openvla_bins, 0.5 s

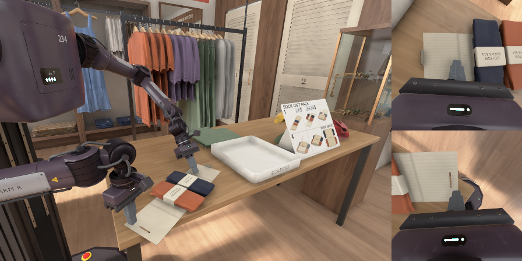R -184 254 541, 5 95 31, -45 29 -84, 0. L -2 176 831, 39 91 -13, -62 15 -77, 0. Base. Camera 465, 2 -94 -34

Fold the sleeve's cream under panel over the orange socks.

118 150 126 133 123 146 1 128 128 128 128 128 127 1 128 128 128
